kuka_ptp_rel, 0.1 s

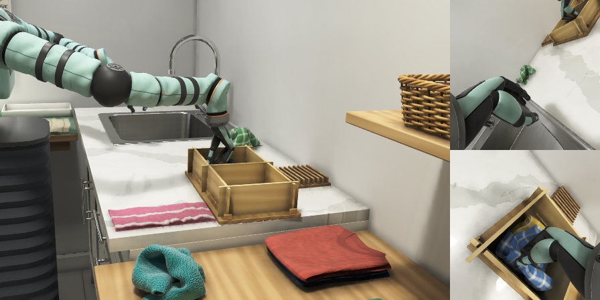R joints 61 40 -53 57 94 -93 56, 568 -261 51, -48 2 -88, 88 -4 -48, 0, tips 10 31 106, 15 43 106, 1 43 108. L joints 47 68 -59 128 47 -65 80, 450 180 124, 20 -7 -98, -92 34 -21, 27, tips 12 -19 105, 18 -58 105, 3 -58 105. Torso joints 362. Base. Camera 167 -1450 443, 33 90 -27, 94 -34 3

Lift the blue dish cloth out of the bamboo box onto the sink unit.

R: PTP_REL {A1 -0.18, A2 0.76, A3 0.10, A4 1.63, A5 -0.72, A6 0.53, A7 0.69}
R: GRIP(0.6)
R: SET_index({index_x -0.2, index_y -0.3, index_z -0.9})
L: GRIP(26.3)
